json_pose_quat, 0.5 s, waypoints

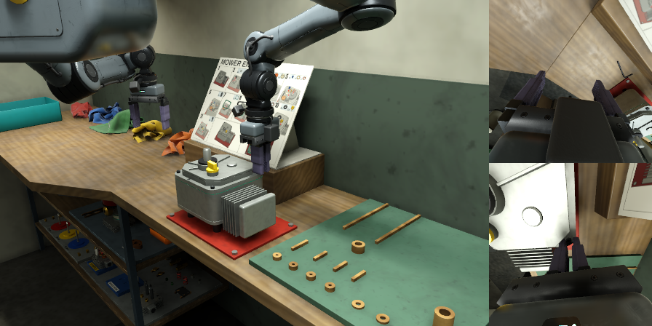R 431 -182 145, 0 0 -100, 93 -37 1, 13. L 590 229 193, 0 0 -100, 0 -100 0, 94. Base. Camera -513 -499 521, 88 34 -34, 34 -94 -4
{"right": {"position": [0.431, -0.182, 0.145], "rotation": [0.003, 0.828, 0.560, 0.001], "gripper": 0.013}, "left": {"position": [0.590, 0.229, 0.193], "rotation": [0.000, 1.000, 0.000, 0.000], "gripper": 0.094}, "base": [0.000, 0.000, 0.000]}

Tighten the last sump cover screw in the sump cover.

{"right": {"position": [0.437, -0.182, 0.146], "rotation": [0.003, 0.621, 0.784, 0.002]}}
